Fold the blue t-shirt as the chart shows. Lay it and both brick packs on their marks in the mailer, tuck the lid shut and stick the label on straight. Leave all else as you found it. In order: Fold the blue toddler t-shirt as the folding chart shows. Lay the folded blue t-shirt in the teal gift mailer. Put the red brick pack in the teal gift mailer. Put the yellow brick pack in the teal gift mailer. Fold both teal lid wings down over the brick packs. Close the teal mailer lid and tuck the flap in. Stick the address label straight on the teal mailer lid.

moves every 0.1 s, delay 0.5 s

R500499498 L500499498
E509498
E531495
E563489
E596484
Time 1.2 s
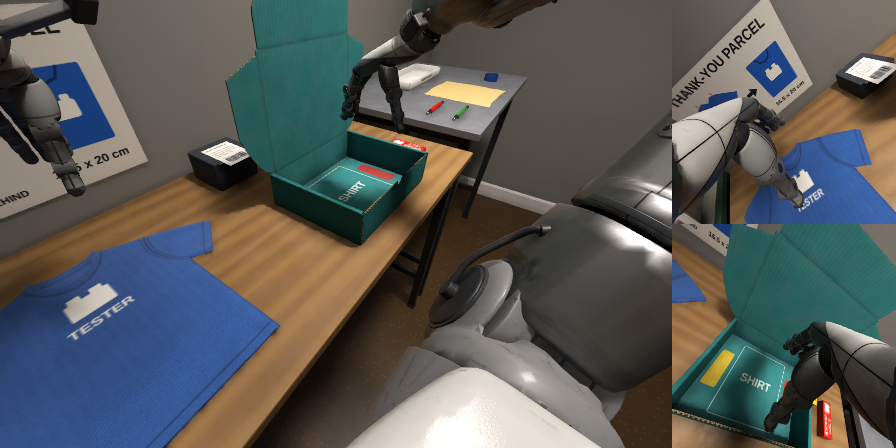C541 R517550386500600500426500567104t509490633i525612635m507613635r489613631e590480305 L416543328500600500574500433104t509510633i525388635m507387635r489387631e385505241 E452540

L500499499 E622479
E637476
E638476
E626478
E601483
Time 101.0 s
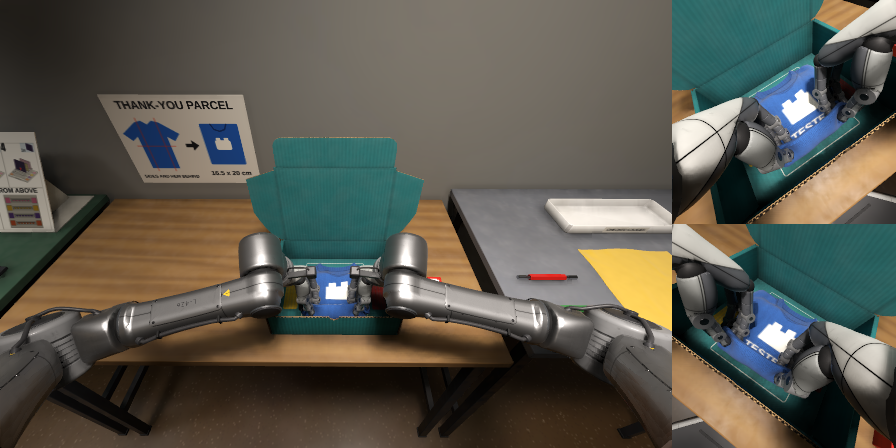C542 R512651341479591465483532593003t518544633i525563635m506564635r489559630e608607297 L485652341521591465483468407002t518455633i525437635m506437635r489442631e391607295 E500542

Rt501517493 Lt501483493
Rt501517493 Lt501483493
Rt501517493 Lt501483493
Rt501517493 Lt501483493
Rt501518493i498488496 Lt501483493i498512496
Rt502523490i497485495m500492497r500499500 Lt501484493m500506497
Rt502524489i497485494 Lt501484494
R501500499t502520491i498488495m500493497 Lt501487495i498510497m500505498r500499500
R501500499499500500500t500509497i499494498m500496499r500502500 L500500499499500500500t500496498i499505498m500503499r500497500
Rt499495500i500502500m500501500r500507501 Lt499506501i500499500m500499500r500493500
Rt499494501i500501500m500499500r500505501 Lt499505501i501500500m500501500r500495500
R500500499t498491501i500504500m500503500r500506501 Lt499508501i500496500m500497500r500494500
Rt499494501i500502500m500501500r500502500 Lt499504501i500499500m500499500r500499500
Rt499492500i500504500m500505500r500505500 L500500500499500500500t499506500i500496500m500495500r500496500
R500499499499500500500t500499500i500501500m500503500r500503500 Lt500501500i500499500m500497501r500499500
Rt500498500i500504501m500507501r500507501 Lt500502500i500496500m500493501r500495501
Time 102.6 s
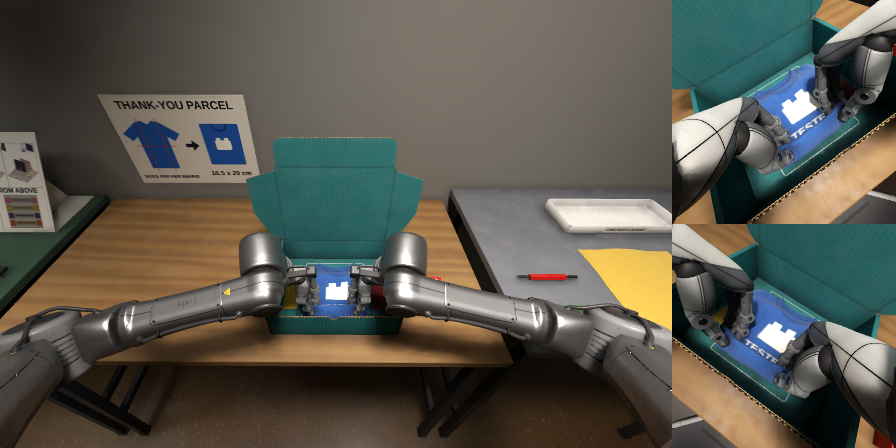C542 R512652341479591464483533593006t517541633i525563635m506564635r489562631e608607297 L485652341521591464483467407007t517460634i525437635m506436635r489438631e391607295 E500542

R500500500t500498500i500505501m500508501r500508501 Lt499503500i500495500m500491501r500494501
Ri500504500m500508501r500508500 Lm500490500
Lr500497500
L500500499
Lm500496501
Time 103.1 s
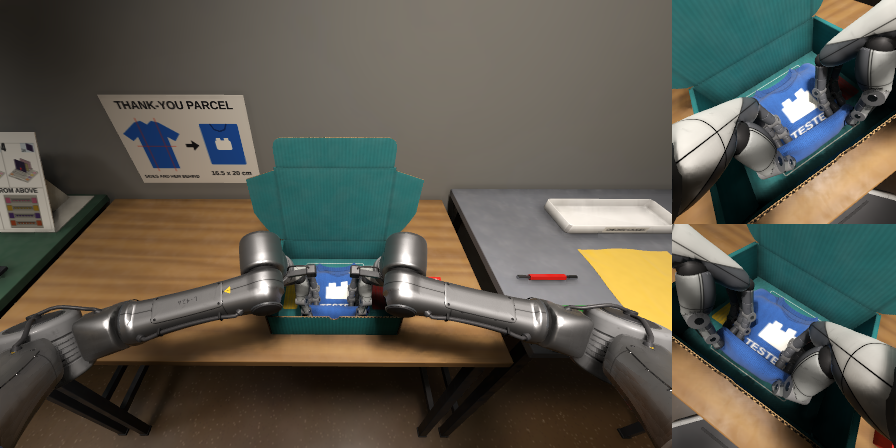C542 R513652341479591463483534593019t515532634i525567635m506567635r489568631e608606298 L485652341521591463483466407017t516467635i525434635m506434635r489434631e391607295 E500542

Rr500501501 Lm500497502
R500500499499500500500r500500501 L500499499499500500500
R500498498497500500500m500502501 L500498498497500500500m500498502
R500497496495500500500r500500501 L500497497495500500500m500499501
R500495495493500500500r500499500 L500495496493500500500
R499492494493500500500 L500493494493501500500m500501501
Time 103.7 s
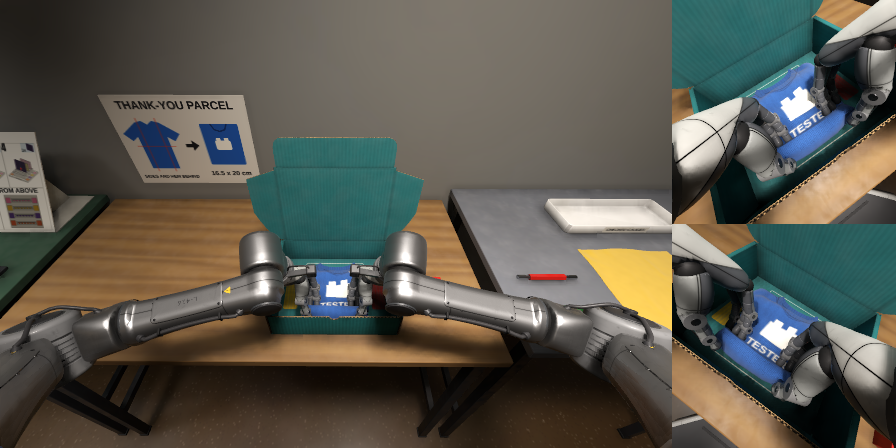C542 R513652342479591463483534593026t515530634i525571635m506573635r489575631e608606298 L485652341521591463483467407026t515470635i525429635m506426634r489428631e391607295 E500542

R500489494m500499500r500498500 L500489494m500501500
R500487495m500498500r500498500 L500487495499500500500m500502500
R500487496m500497499 L500486496m500502499
R500486497 L500486497m500502499
R500486499 L501486498
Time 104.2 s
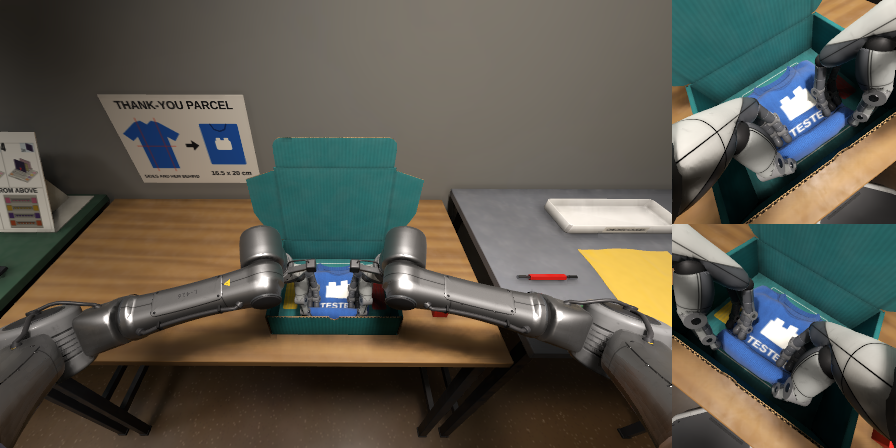C542 R513650340479587456483541590027t515530634i525571635m506575636r489574632e608604300 L485650340521587456483459411027t515470635i525429635m506425636r489428631e391605297 E500542

R500486499501500500500i500501500r500501500 L500487499501500500500t500501500i500499500r500499500
R500486499502499500500 L500486500502500500500
R500486500503499500500t500499500i500501500m500501500 L500486499504500500500t500501500i500499500m500499500r500499500
R500486500505500500500 L500486500505500500500
R500487500506500500500t500498500i500501500r500501500 L500487500505500500500t500501500i500499500r500499500
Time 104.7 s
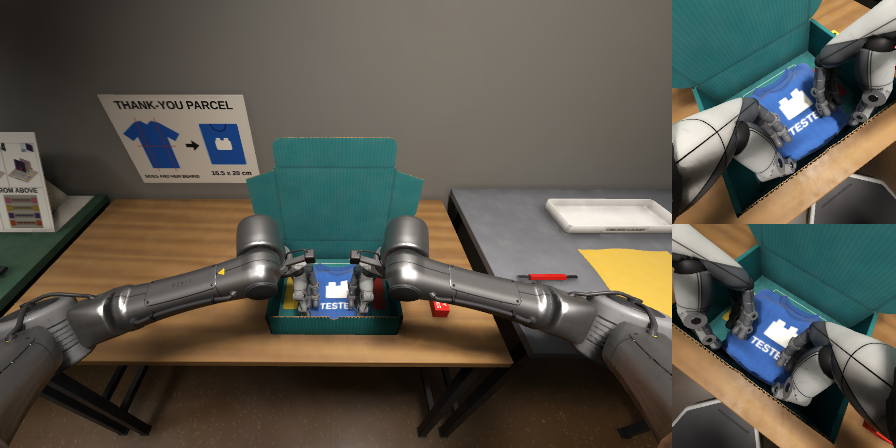C542 R512643338479587454483543589026t515530634i525571635m506572635r489572632e609602301 L485643338521586454483457411026t515470635i525429635m506428635r489428631e390602299 E500542

R500488500505500500500m500501500 L500488500505500500500
R500490501504500500500i500501500 L500489501505500500500t500501500i500499500m500499500r500499500
R500492501504500500500 L500492501504500500500
R500494501503500500500 L500495501
L501497499501501500500
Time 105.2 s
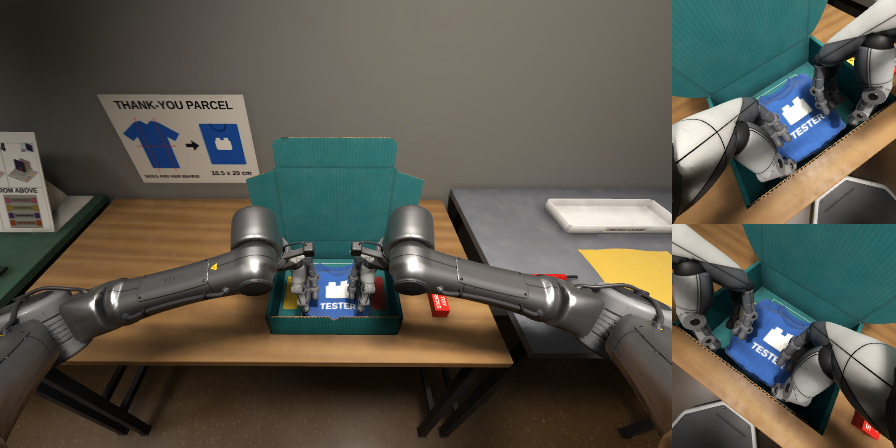C542 R513636338479589460483537591028t515529634i525572635m506573635r489573632e610599302 L485636338521589460483463409028t515471635i525428635m506427635r489427632e389599300 E500542

hold
hold
hold
hold
L500500499
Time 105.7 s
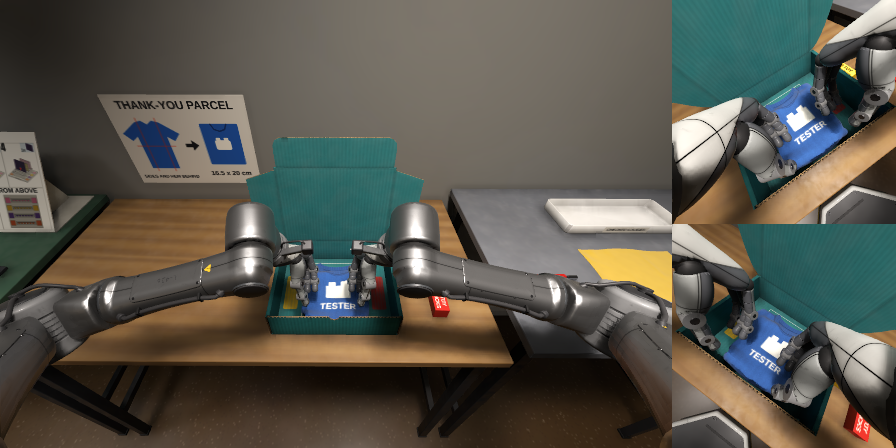C542 R513632340479592466483531594030t515528634i525574635m507574635r489574632e610598303 L485632340521592466483469406029t515472635i525426635m506426635r489426632e389598300 E500542

R499499499 L499500499
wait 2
R501497500501499500500r500501500 L499497500501500500500
R503494502502499500500t500498500i500502500m500502500r500502500e504493502 L498494502502501500500t500501500i500499500r500499500
R505490504503498500500 L497490503503502500500m500499500
R506487505504497500500 L496487504504503500500
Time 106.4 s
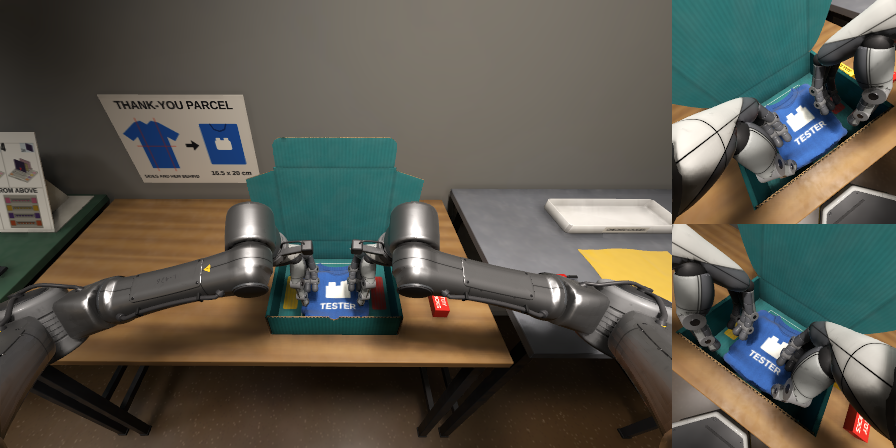C542 R512632340479592466483531594030t515528634i525574635m507574635r489574632e610598303 L485632339520592466482469407029t515472635i525426635m506426635r489426632e389599300 E500542

R507484506505496500500t500497500i500502500m500503500r500502499 L494484505505504501500t500501500i500499500m500499500r500499500
R508482507506496500500t500499500m500501500 L493482505506504501500
R508481508506496500500t499497500i500503500m500503500r500504500 L493481505506505500500t500502500i500499500m500499500r500499500
R509482508506495500500t500499500i500501500m500501500r500501500 L493482506506505499500t500501500
R509482508505495500500t499496500i500504500m500504500r500504500 L493482506505504499500t500502500i500499500m500498500r500499500
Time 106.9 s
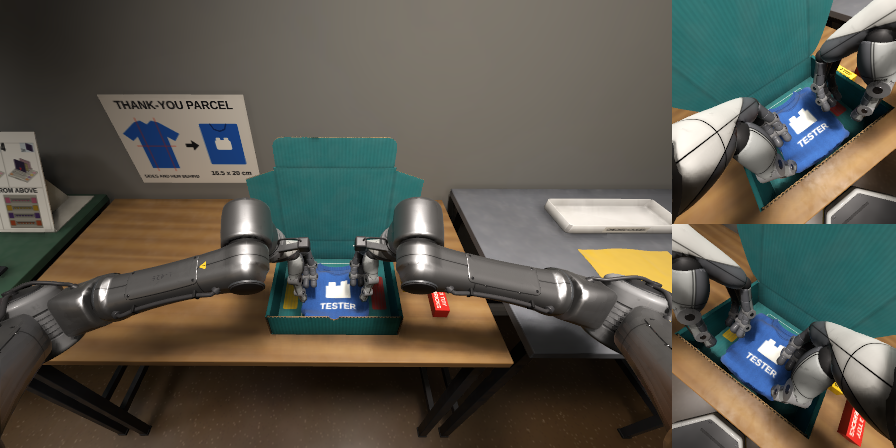C542 R514628342480593470480526594033t515526634i525575635m507575635r489576632e612595303 L484629341520593469479473406031t515473635i525426635m507425635r489425632e387596300 E500542

R508482507505496500500t500499500i500501500m500501500r500501500 L494482506505504500500t500501500m500499500
R508483507505497500500t499496500i500504500m500504500r500504500 L494484505505504500500t500502500i500498500m500499500r500498500
R507486506505497501500t500499500i500501500m500501500r500501500 L495486504505503500500t500501500i500499500r500499500
R505489504504497501500t500497500i500503500m500503500r500503500 L496489503504502500500i500499500m500499500r500499500
R503493502502498500500 L497492502502502500500
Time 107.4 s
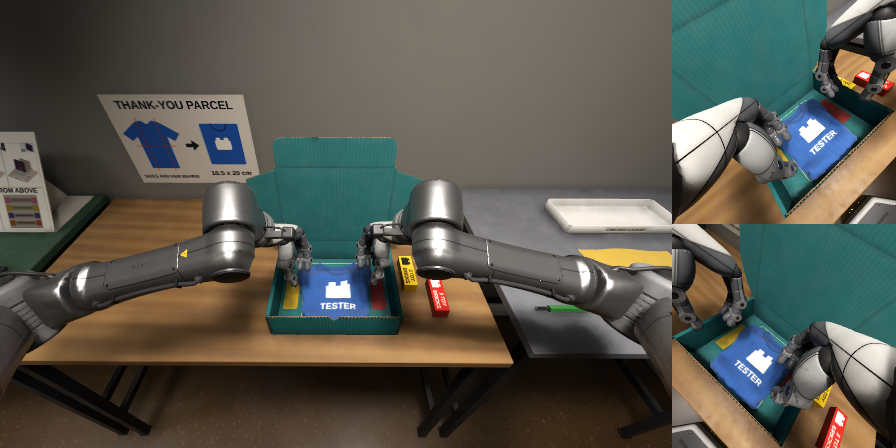C542 R519619347483596478471516594039t514523634i525578635m507579635r489579631e617588303 L480619345517596478471484406034t514474634i525424636m507424635r489424632e383590301 E500542

R502496501
hold
R500499499 L500499499
hold
hold
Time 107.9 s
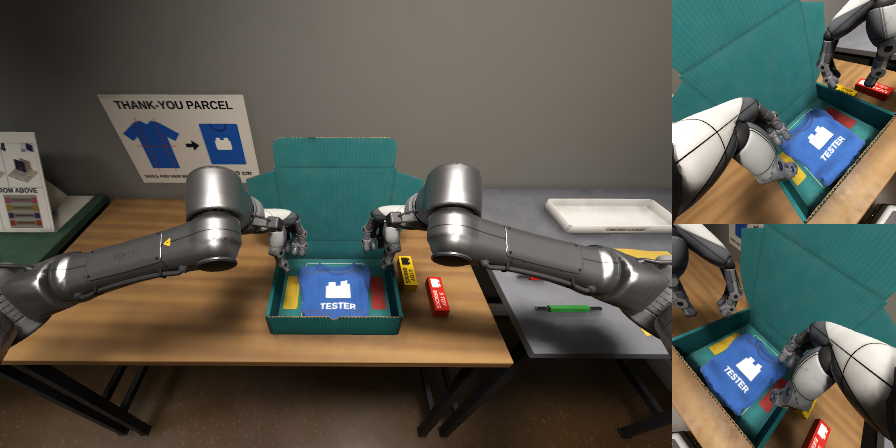C542 R522612350483597485466509594047t513520634i525582635m507583635r489583631e620584303 L477613348516597485466491406037t514476634i525423636m507423635r488422632e380586300 E500542

Rt499493501i500510499m500504500r500501500
Rt496474499i500530494m500518498r500511499
Rt494455490i500548484m500537491r500532494
Rt494454483i499544481m500550480r500544487
Rt496468483m500536483r500545479
Rt499485489i500514490
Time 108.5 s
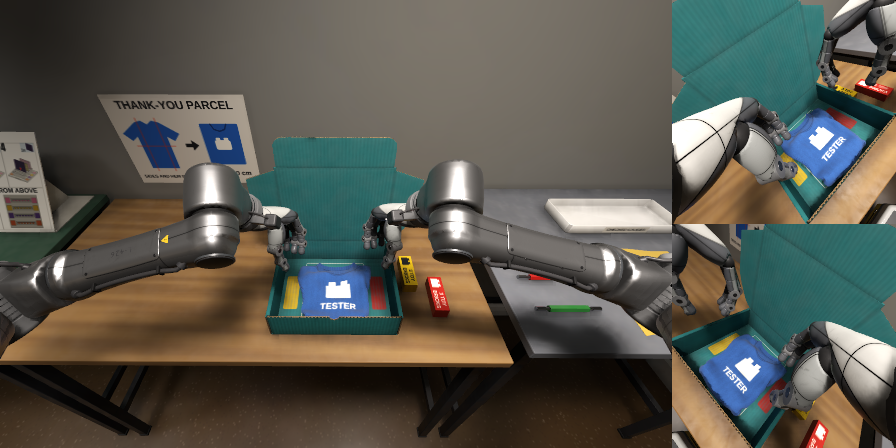C542 R522612351483597485466509594051t513518634i525585635m507584635r489584631e620584303 L477612348516597484466491406037t514476634i525423636m507422635r488422632e380586300 E500542

Rm500509494
Rt500496496m500506496r500505496
hold
hold
R498499499501498499500 L497499498501500500500
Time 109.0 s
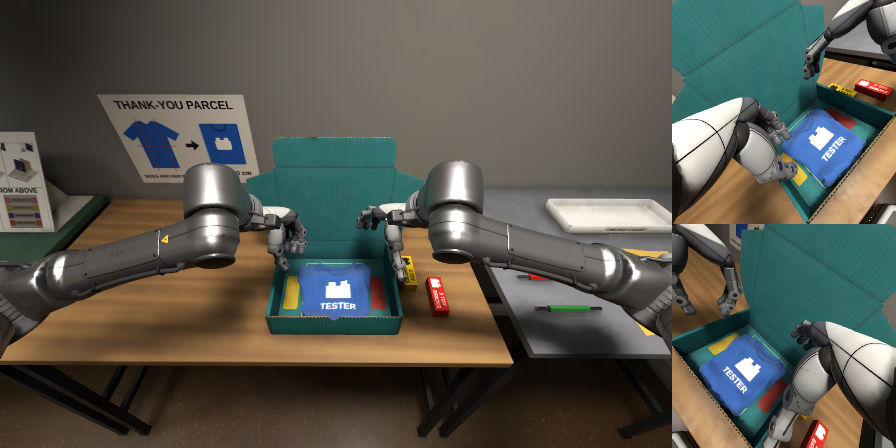C542 R522612351483597485466509594104t506464619i525639615m507637617r488638612e620584303 L477612348516597484466491406037t514476634i525423636m507422635r488422632e380586300 E500542

R495499500502495499500 L493498497e492496495
R492499500503493498500 L489498496501501499500
R491499500503491497500 L486498496502501500500
R489500500503488496500 L483497495502501500500
R488500500504487496500 L482497495502501500500
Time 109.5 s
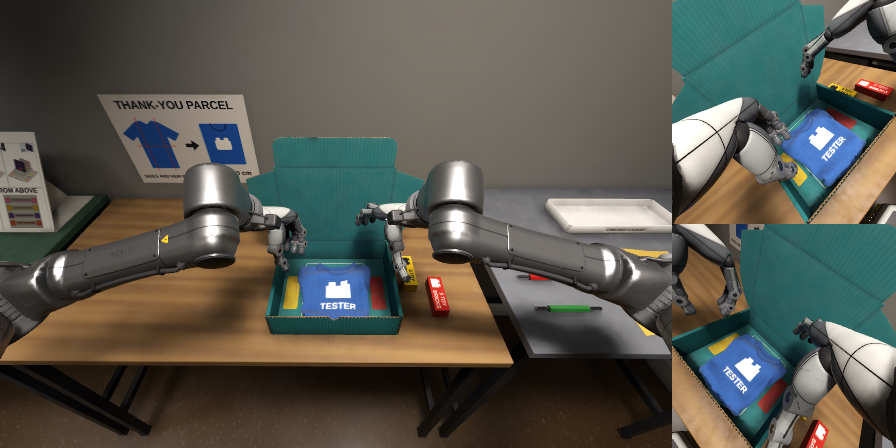C542 R522612351484598485465509593104t506461615i525643612m507643613r488643608e620584303 L476612348516598485466491406037t514476634i525423636m507422635r488422632e379586300 E500542

R488500501505487497500 L481498495502501500500
R488501502505488498500 L482497495502501500500
R489502502505488498500 L483497495502502500500
R490501502505488498500 L483498495502502500500
R491502503504488498500 L483498496
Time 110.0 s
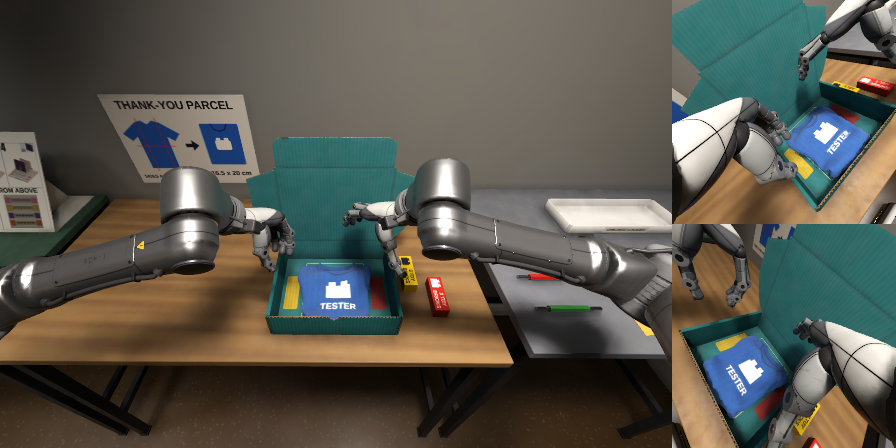C542 R517612351493599488448506585104t506461615i525643612m507643613r488643608e616582307 L469611346516598488464494407037t514476634i525423636m507422635r488422632e372583293 E500542

R491502503504489498500 L484498496501501500500
R491503503504489498500 L485498497501502500500
R492503504504489499500 L485498497501501500500
R492503504504490499500 L486498497501501500500
R493503504504490499500 L487499497501502500500
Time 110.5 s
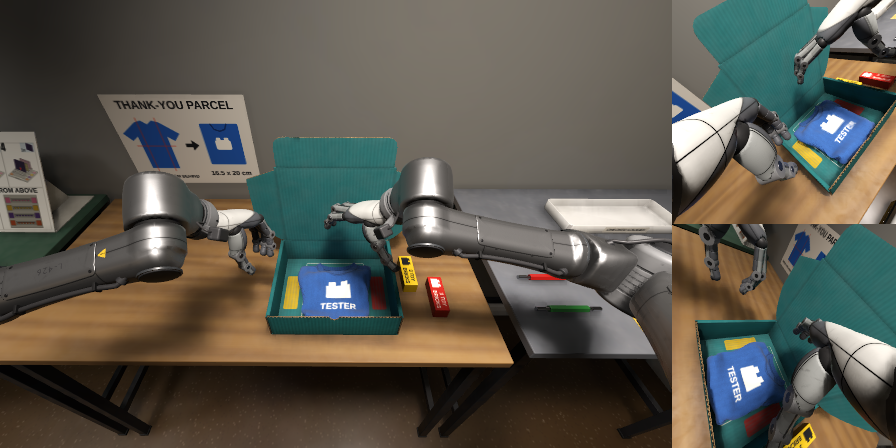C542 R511614354499600496430502571104t506461615i525643612m507643613r488643608e612581310 L459611344516598491462498408037t514476634i525423636m507422635r488422632e364580284 E500542

R494504504503490499500 L488499498
R495504504502491499500 L488498498501501500500
R495505504502491499500 L489499498500502500500
R495507504503491499500 L489499499
R496510506503491500500 L489499500500501500500
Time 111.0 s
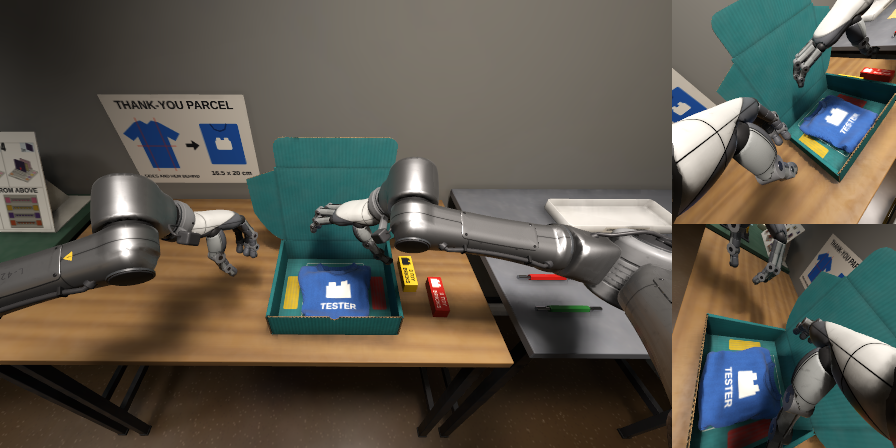C542 R507616357502600504416500555104t506461615i525643612m507643613r488643608e609580313 L451610343516598492459500409037t514476634i525423636m507422635r488422632e358575276 E500542

R497513507502491500500 L490499499500502500500
R497516507502492499500 L491499499500502500500
R497518507503492499500 L491499499500502501500
R497521507502492500500 L491499499500502500500
R497523508502493500500 L491499499500502500500
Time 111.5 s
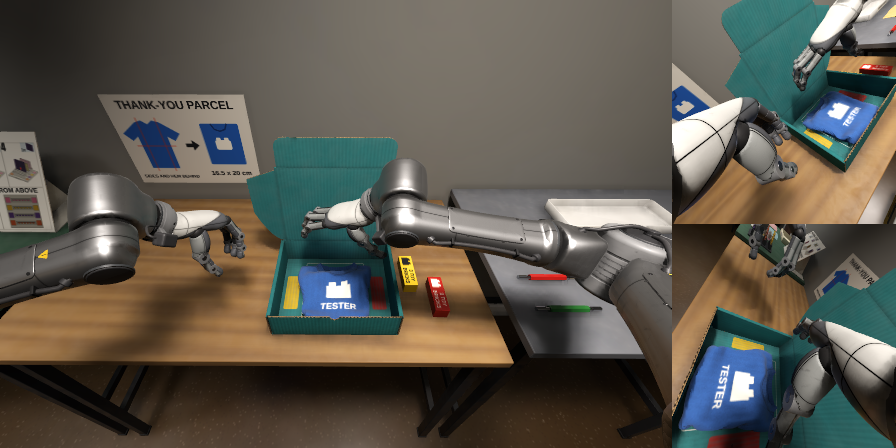C542 R503620360503600509408500539104t506461615i525643612m507643613r488643608e607580315 L444610343516598492457500410037t514476634i525423636m507422635r488422632e354570270 E500542

R498524509502493500500 L492499499500502500500
R498525509502493500500 L493499499
R499523509502494500500 L494499499500501500500
R500520507501495500500 L496499499500502500500
R500515505501496500500 L497499499
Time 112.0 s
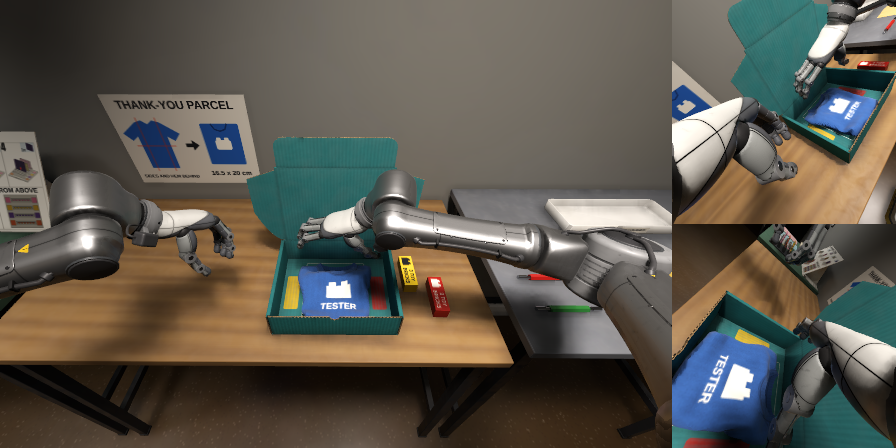C542 R501631365503599513403500524104t506461615i525643612m507643613r488643608e603583315 L438610343515598492453500412037t514476634i525423636m507422635r488422632e352566266 E500542

R500510504501497500500 L498499499
R501505501
hold
R501499499
hold
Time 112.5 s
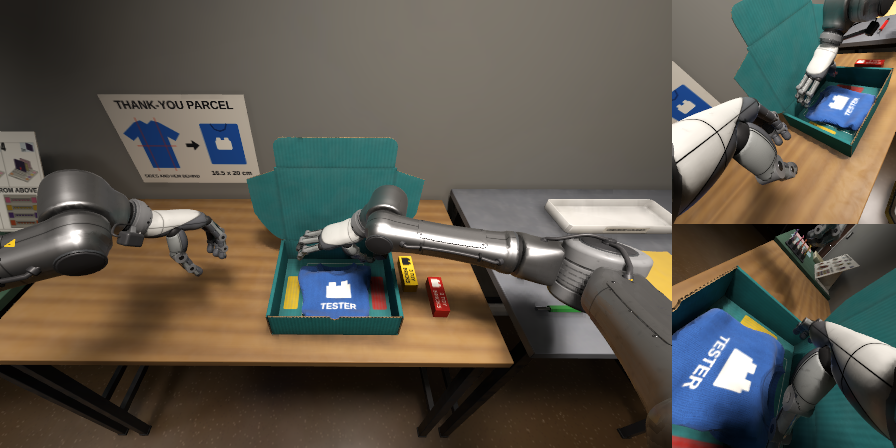C542 R500643370502599515401500513104t506461615i525643612m507643613r488643608e599587316 L435610343515598491450500413037t514476634i525423636m507422635r488422632e351563264 E500542

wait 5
R501506499 L501498499
R501513499
R501516499
R501516499
R501516499e496505499
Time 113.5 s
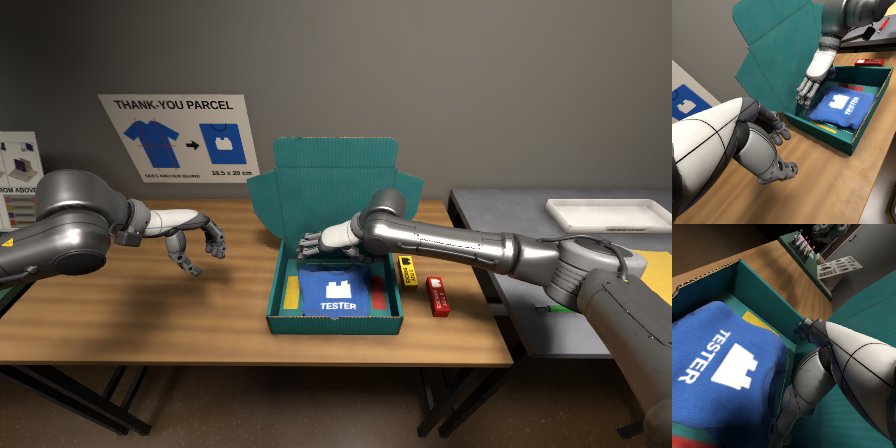C542 R500645370502599515401500512104t506461615i525643612m507643613r488643608e599587316 L435610343515598491450500413037t514476634i525423636m507422635r488422632e351563264 E500542

R501515498
R501515498
R501515499500500499500
R501508499
hold
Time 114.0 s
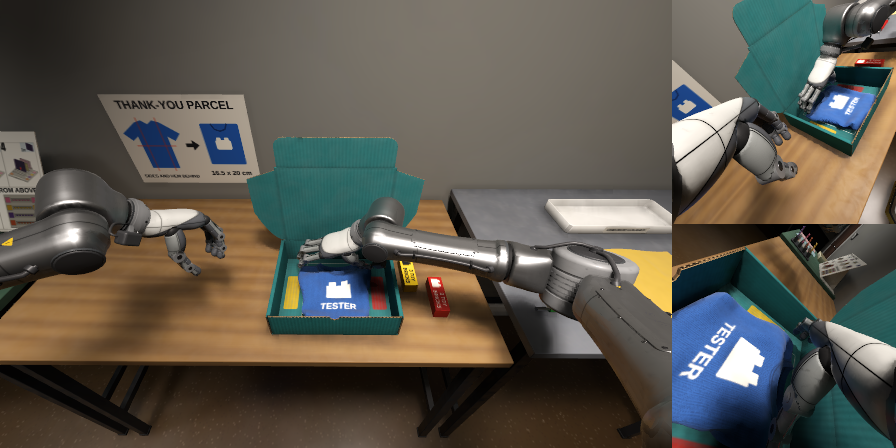C542 R500652371502599515401500512104t506461615i525643612m507643613r488643608e597591315 L435610343515598491450500413037t514476634i525423636m507422635r488422632e351563264 E500542

hold
hold
hold
hold
R501499500
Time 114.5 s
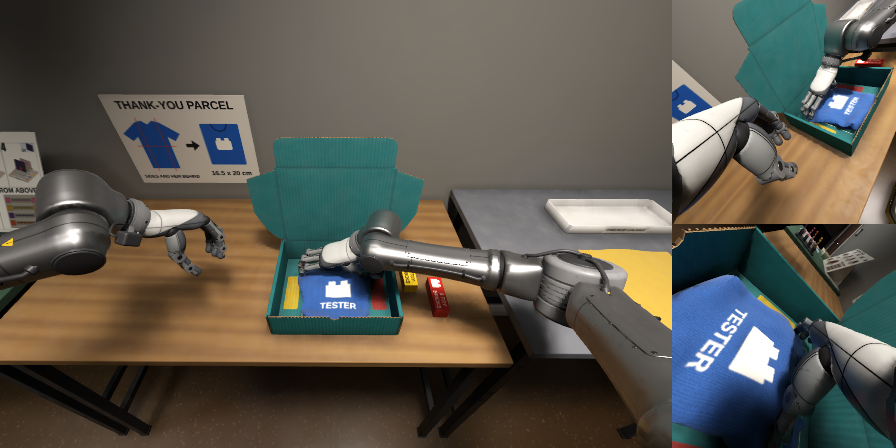C542 R500659370503599515401501512104t506461615i525643612m507643613r488643608e596594314 L435610343515598491450500413037t514476634i525423636m507422635r488422632e351563264 E500542

R502499500
hold
R501499499
hold
Ri500497502m500497502r500498502
R501498499t500503502i500496503m500498501r500495505
Rt499511507i500492505m500496502r500493507
R501497499t498522512i499487507m500493502
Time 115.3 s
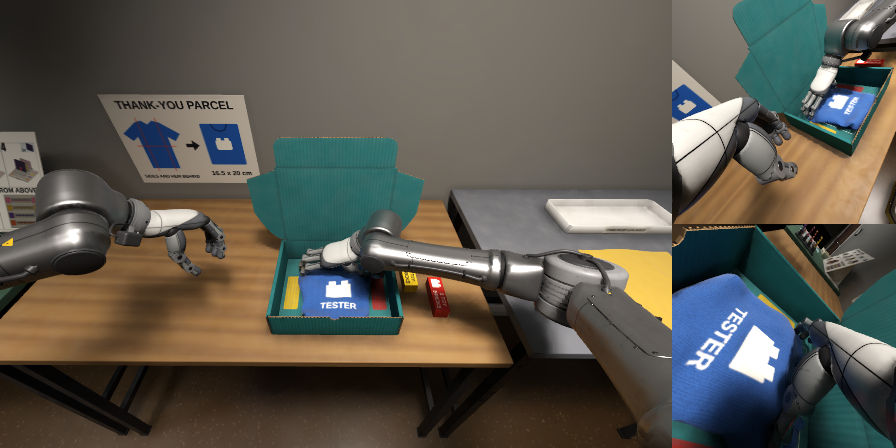C542 R500659371503599515401501512104t506461615i525642612m507643613r488643608e596594314 L435610343515598491450500413037t514476634i525423636m507422635r488422632e351563264 E500542

Rt497531515i499481510m500488506r500495505
R501497499t497529512i499482509m500488507r500494505
Rt497525509i500486507
R500500499500500501500t496521506i500491505m500494504r500495504
R500501498t496519505i500493504m500496503
R501502498t496520504i500493503m500495503r500497503
R500502498t497520503i500492503m500495503r500496503
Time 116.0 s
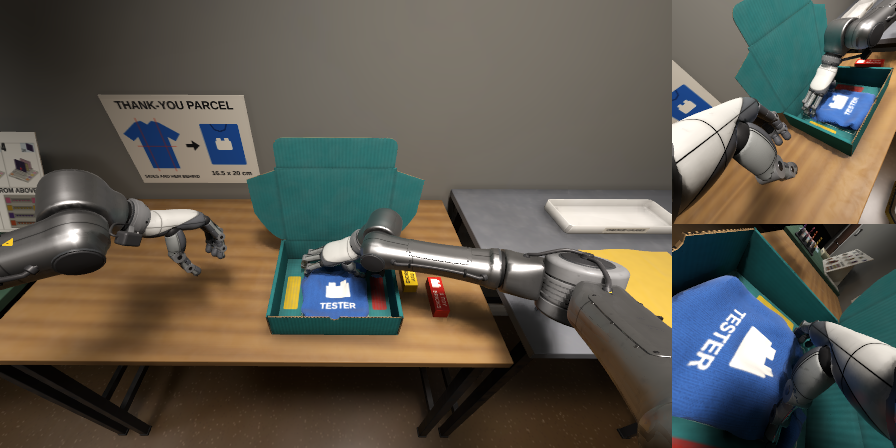C542 R501658371503599515401501512104t508484629i524623623m507630619r489634618e596593315 L435610343515598491450500413037t514476634i525423636m507422635r488422632e351563264 E500542

R500501498t496514501i500494503m500496503r500495503
Rt496505500i500499501m500499502 L501499499
Rt496497498i501503500m500501501r500497502
Rt497495497i501501502m500497504r500495504
Rt497491496i501502502m500498504r500493505
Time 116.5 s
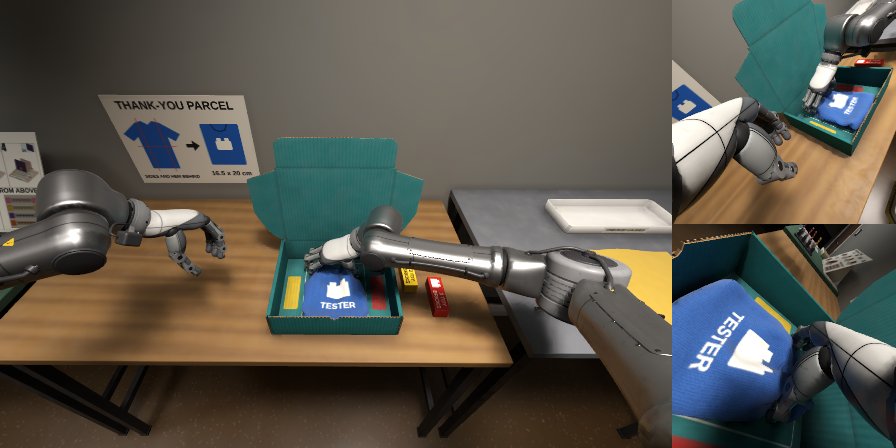C542 R501656371503599516401501512100t510500635i524612629m507621625r489628623e596592315 L435610343515598491450500413037t514476634i525423636m507422635r488422632e351563264 E500542

Rt497491497i500499503m500493506r500492504
Rt498498502i501495505m500492506r500491503
Rt499500502r500491502
Rt499500501i501497502r500492501
Rt499499500m500499500
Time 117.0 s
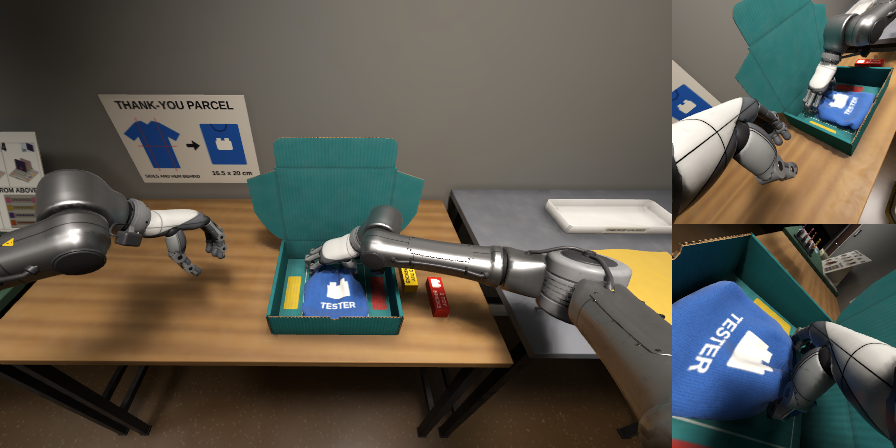C542 R500656371503599516401501512099t510500633i524612632m507618630r489620628e597592315 L435610343515598491450500413037t514476634i525423636m507422635r488422632e351563264 E500542

Rm500499500r500496500
hold
hold
R501502499t500499500
R501501499t500499500r500502500
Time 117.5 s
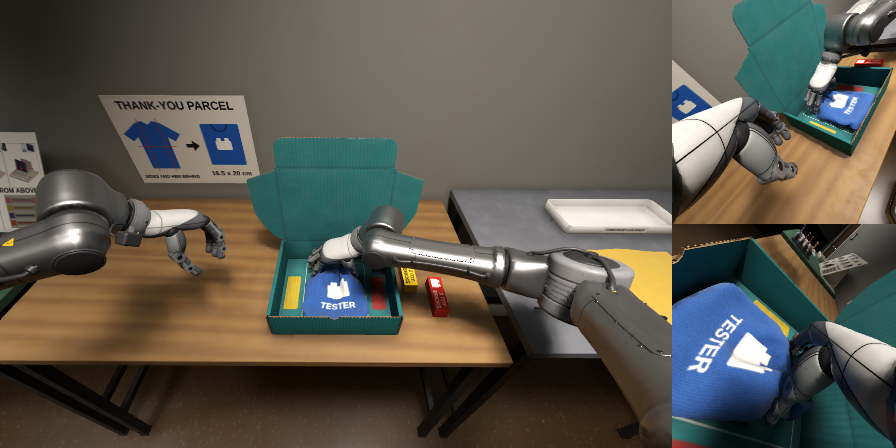C542 R500656371501599516401499512100t509495634i524610635m507611636r489607631e597592314 L435610343515598491450500413037t514476634i525423636m507422635r488422632e351563264 E500542

R501498499t499495498i501503499m500504499r500508499
R501494498t500497499i500502500m500502500r500507500
R501491498t499495497i500505497m500505498r500509499
R501489498t500499500i500501500m500501500r500503500
R501489498500501500500t499495498i500505498m500504498r500504498
R502489498t500497499i500504498
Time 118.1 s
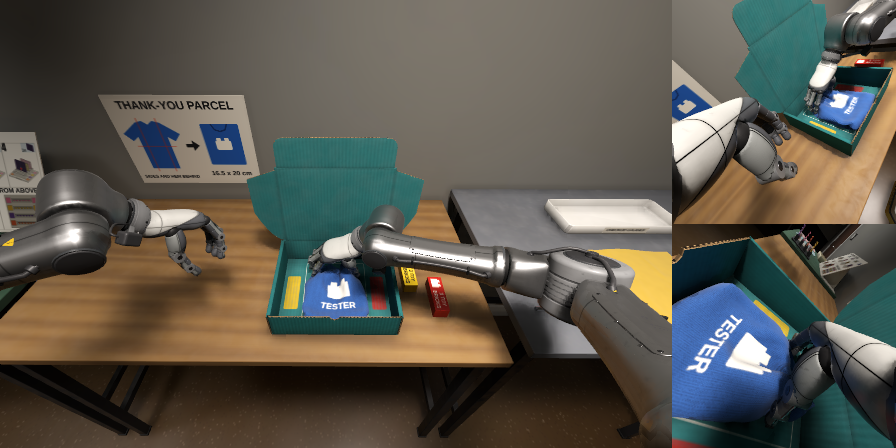C542 R500655371501599515401499512101t509493634i524610635m507610636r489606631e597592314 L435610343515598491450500413037t514476634i525423636m507422635r488422632e351563264 E500542

R502489498500501500500t499493496i500507496m500506496r500506497
R501489498499502500500t500500499i500500499m500501500r500501500
R501490498499502501500t500498498i500503498m500502499r500503499
R501491497499502501500r500501499
R501493497t499495497i500506496m500505496r500505496
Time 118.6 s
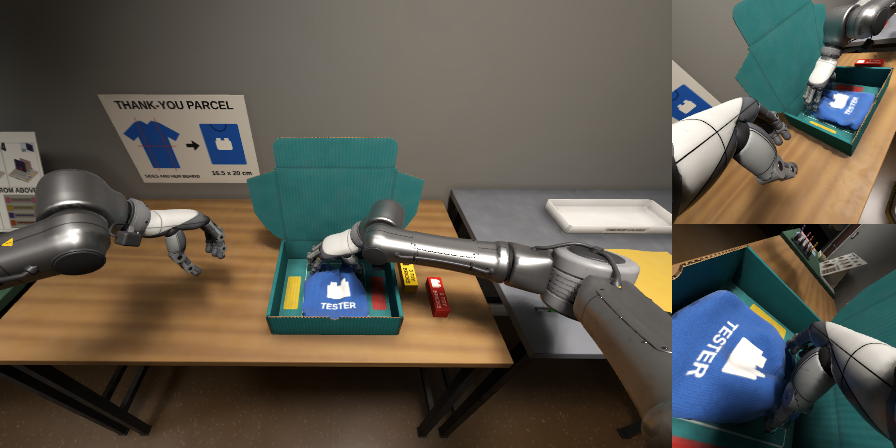C542 R500651370502599515401500513104t508487632i525615634m507616634r489616630e599590315 L435610343515598491450500413037t514476634i525423636m507422635r488422632e351563264 E500542

R501495498500501500500t499491497i500508495m500508495r500507495
Rt499489496i500510493m500510493r500509494
Rt499489494i500511492m500511492r500511492
Rt499491493i500509492m500510492r500510492
R501499499
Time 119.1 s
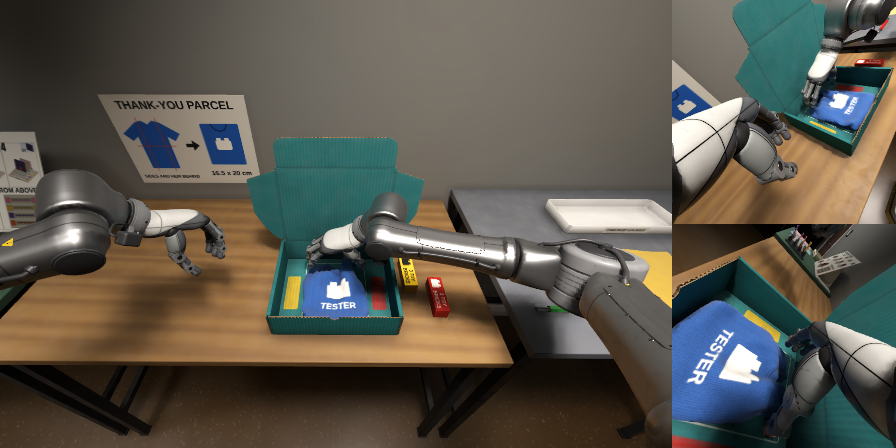C542 R501645369502599514401500516104t508483629i525619631m507619632r489620627e600588315 L435610343515598491450500413037t514476634i525423636m507422635r488422632e351563264 E500542

hold
R501497499500501500500i500501499
R502493498499502500500
R502488497498504501500
R502483496498506501500t500499497
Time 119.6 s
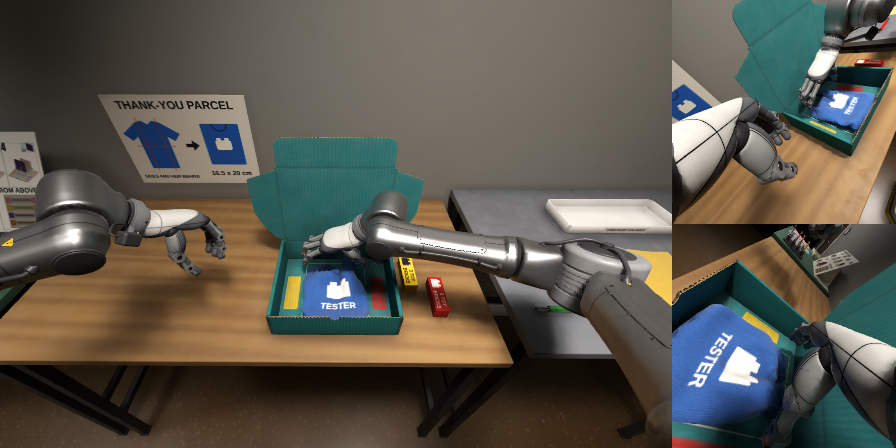C542 R501645369502599514401500517104t507478626i525634620m507635620r489635617e600588315 L435610343515598491450500413037t514476634i525423636m507422635r488422632e351563264 E500542

R504480494498507501500
R506477494497508501500
R507477493497509501500
R508478493497510501500
R509481493497510501500
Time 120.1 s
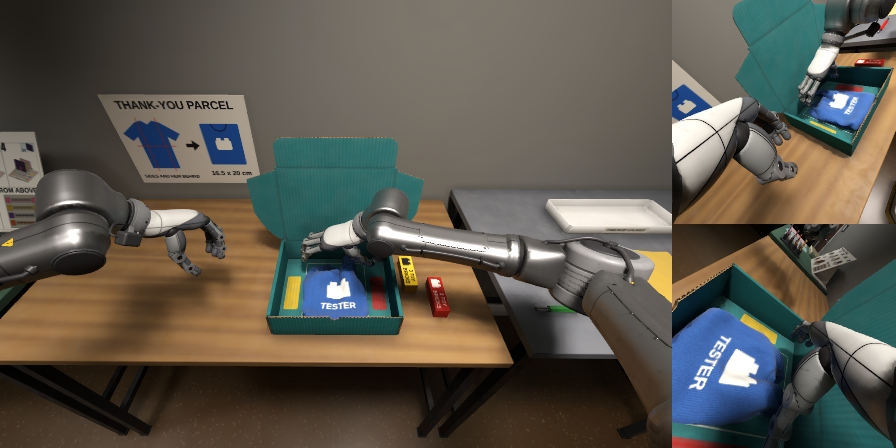C542 R501641369502599512402499522104t506466619i525635618m507636619r489637615e601587315 L435610343515598491450500413037t514476634i525423636m507422635r488422632e351563263 E500542

R509483493497510501500
R510486493498511501500
R511489493498511501500
R513491493498511500500
R514492492499511500500
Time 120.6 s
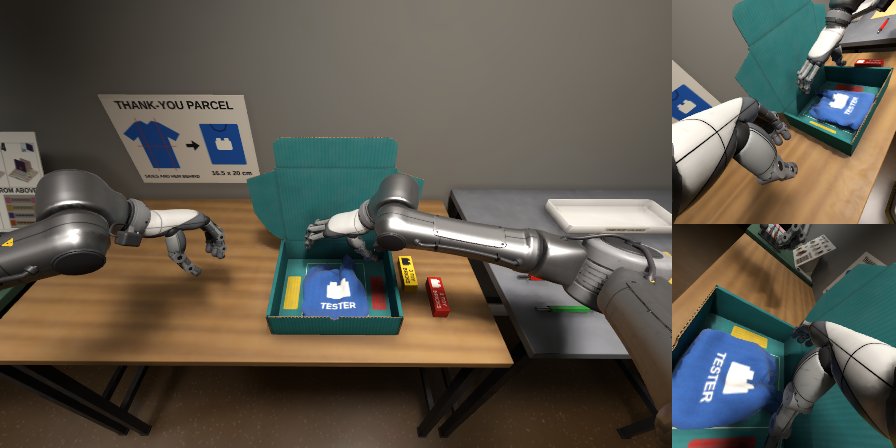C542 R504629365502600506408499538104t506466618i525635618m507636619r489637615e606584313 L435610343515598491450500413037t514476634i525423636m507422635r488422632e351563264 E500542

R516493492499511501500i500500501m500499500r500499500
R519493492499511501500
R520494492499512500500t500501501i501500500r500499501
R521495492499512500500i500499501m500499501
R521496492499511500500i500498501m499500500
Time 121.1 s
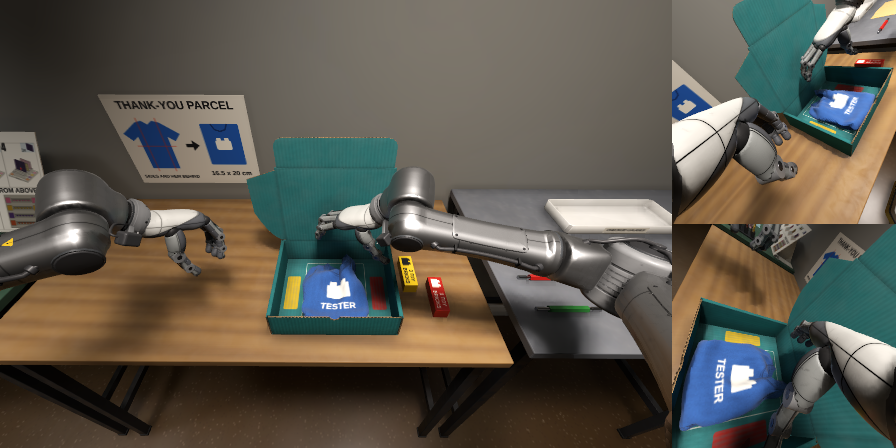C542 R510623362501600502418500557104t506466618i525635618m507636619r489637615e611584310 L435610343515598491450500413037t514476634i525423636m507422635r488422632e350563264 E500542

R521497493500510500500t499504502i500496502m500499500
R518498494500509500500t500501500i500499500m500499500e511498491
R513499495500507500500i500501500m500499501
R508500496500504500500m500500501
hold
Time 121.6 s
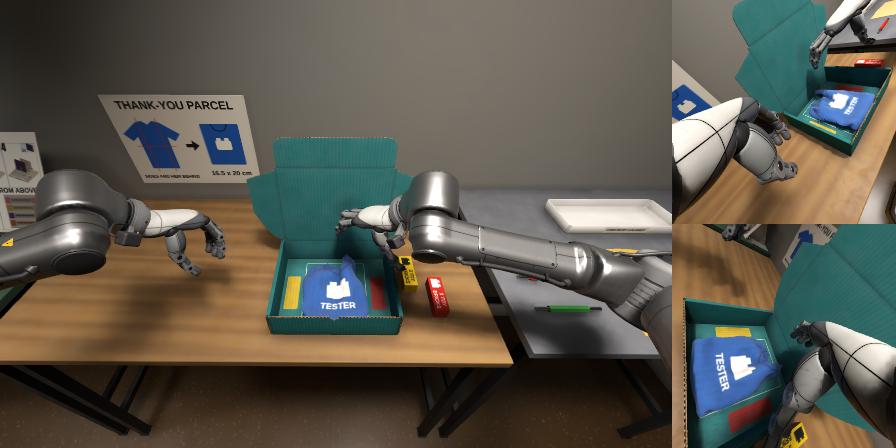C542 R520620358500600500433500574104t506467619i525635619m507635619r489635616e619585303 L435610343515598491450500413037t514476634i525423636m507422635r488422632e350563264 E500542

hold
R501499499
R501499499
R502499499 L503499499500501501500
R504499498500501500500 L506499500500503501500
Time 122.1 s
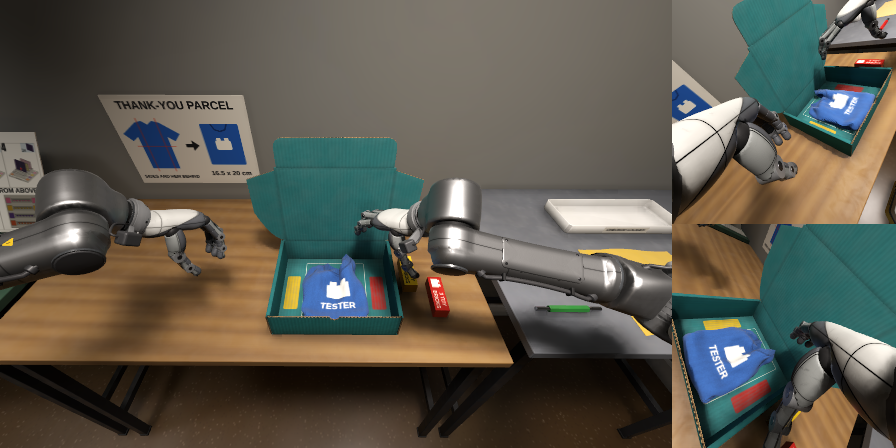C542 R527620356499600501443499582104t506468620i525634620m506634620r489635616e623585300 L435610343515598491450500413037t514476634i525423636m507422635r488422632e350563264 E500542

R508498497500503499500i500499500m500499500r500499501 L510499503500504501500
R511497497500504499500 L515500504500505502500
R513497497500505500500t500500501i500499501m500499501r500499501 L520500506500507503500
R515497496501506500500 L523500507500509504500
R517497496501506499500t500501501i500501500m500501500r500499501 L524500507500510504500
R517498496500506499500t500500501i500499501m500499501 L524500507500509504500
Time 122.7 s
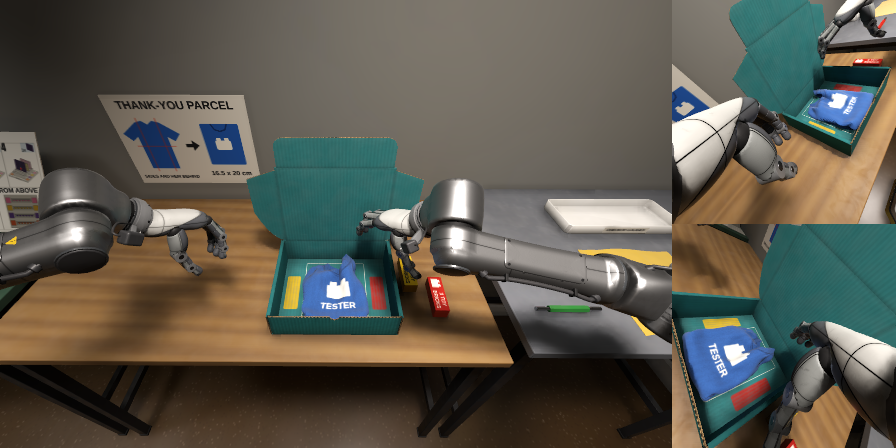C542 R529619355500600501444499583104t506468620i525634620m506635620r489635616e624584299 L436610344514599491448499415037t514476634i525423636m507422635r488422632e352564267 E500542

R516497496500506499500t500500502 L524501507500509504500
R515497496501506499500 L524501508501509504500
R514498496501506499500t500500501i500499501m500499501r500499501 L523502508501509504500
R514498496500506498500 L523502507500509504500
R514498497500506498500t500501501i500498501r500498501 L523502507500509504500
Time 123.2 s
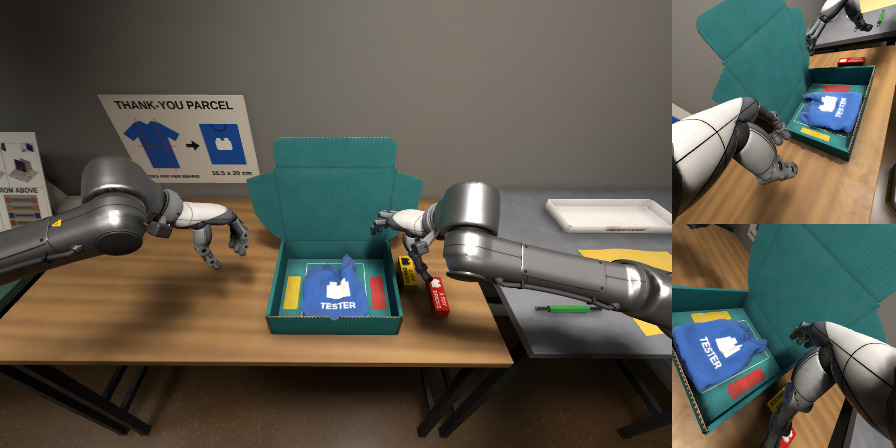C542 R536618354501600501453499588104t506469621i525634621m506634621r489634618e629583294 L447611348506599488436495424037t514476634i525423636m507422635r488422632e359570281 E500542

R514498498501505499500m500499501 L522503508501509504500
R513499497501505499500t500502501m500499500 L522503507501508504500
R512499497500505498500t500504501i500497501m500498500 L522503507501508504500
R511499498500505498500t500499500i500500501m500499501r500499501 L521503507501509504500
R511499499500505498500t500502501i500499500m500500501 L521504508501509504500
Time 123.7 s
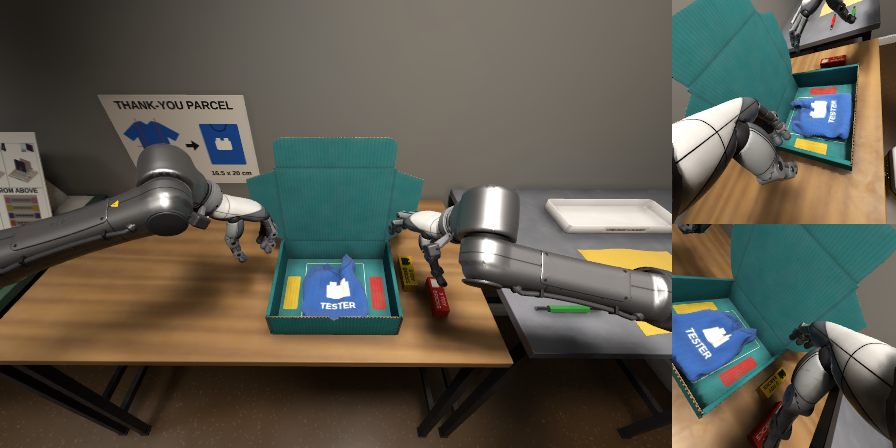C542 R544617352503600502463500593104t506469623i525632622m506632622r489633619e633582290 L459612352496599488424489436037t514476634i525423636m507422635r488422632e370573296 E500542

R511499499500505498500t499509505i500496502m500497501r500498502 L521505508501508505500
R510499499501505498500t500501500i500499501m500498501r500499501 L522505508501509505500
R510500499501505498500t499502501r500498501 L522506509502510505500
R510501499500504498500t498509503i500495502m500497501 L522508510502510506500
R510500499500504498500t500499499i500498501m500499501r500498501 L522509510502510506500
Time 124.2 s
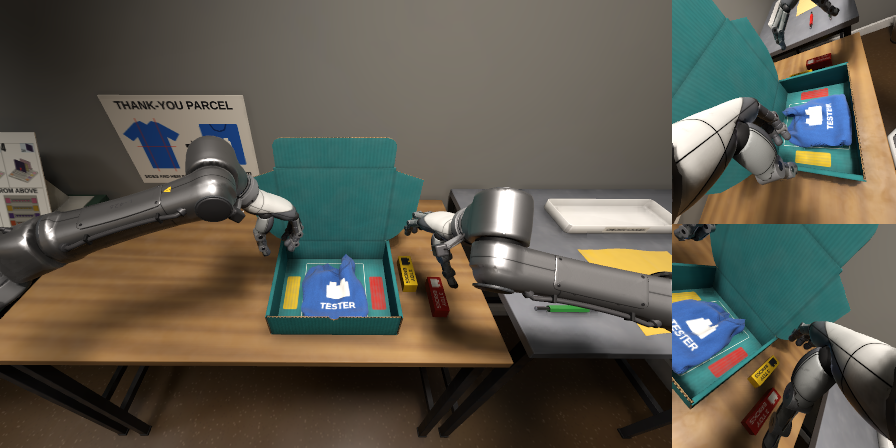C542 R551617352506600502473500596104t507471624i525630623m506631623r489631619e635581287 L471615357486599490415483449037t514476634i525423636m507422635r488422632e382574307 E500542

R510500499501505498500t499502500i500498501r500499501 L522510510502510506500
R509501499501505497500t498509503i500495502m500498501r500498502e502497500 L521511509502510506500
R508502499500504497500t500499499i500501501m500499502e500497502 L520511508502509506500
R507501499500504497500t499500500i500502499m500501500r500498502 L519512508503508505500
R506501499500504498500t499509502i500497501m500498500 L517514507503507504500
